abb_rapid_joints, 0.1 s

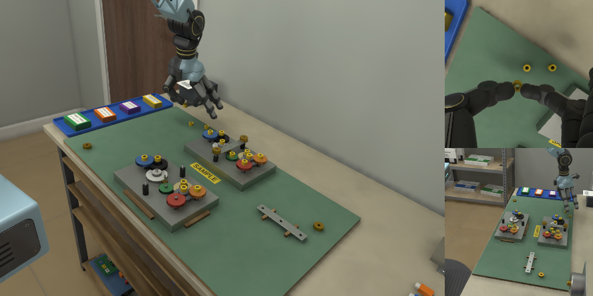R joints -25 58 -15 78 21 39 74, 860 236 97, 12 4 -99, 31 -95 -1, 7, tips 0 -18 158, 30 111 168, 0 12 161, -30 109 169. Torso joints 555. Camera 47 -420 596, 72 44 -54, 57 -82 10
MoveAbsJ [-25.4,58.4,-15.3,77.7,21.3,39.5,73.9], vmax, fine, tool0;
g_MoveTo 7.0;
Set_thumb [0.0,-18.1,158.4];
Set_index [30.3,110.6,168.2];
Set_middle [0.0,12.2,160.6];
Set_ring [-30.3,108.6,169.5];
Set_torso [554.7];

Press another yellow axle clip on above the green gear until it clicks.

MoveAbsJ [-22.2,52.9,-11.5,86.9,19.2,35.7,62.5], vmax, fine, tool0;
g_MoveTo 0.0;
Set_thumb [0.0,-11.6,154.8];
Set_index [30.3,103.3,172.4];
Set_middle [0.0,2.8,155.9];
Set_ring [-30.3,102.5,172.9];
